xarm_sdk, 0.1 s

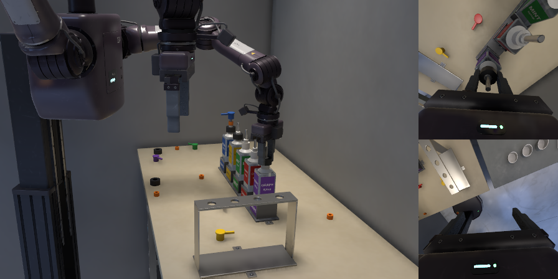R 376 -401 450, 0 0 -100, 0 -100 0, 110. L 572 98 194, 0 0 -100, 60 80 0, 38. Base. Camera 489 -1134 634, -7 95 -29, 100 8 1
right.set_servo_cartesian([375.8, -401.2, 449.8, -179.8, 0.1, 0.0])
right.set_gripper_position(850)
left.set_servo_cartesian([571.9, 98.4, 193.7, -179.9, -0.1, 143.3])
left.set_gripper_position(291)
base.move(0.0, 0.0, 0.0)

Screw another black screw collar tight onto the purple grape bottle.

right.set_servo_cartesian([375.5, -401.4, 449.6, -179.9, 0.1, 0.0])
left.set_servo_cartesian([572.1, 98.0, 193.2, -179.9, -0.1, 117.8])
left.set_gripper_position(215)
base.move(-0.1, 0.1, 0.0)
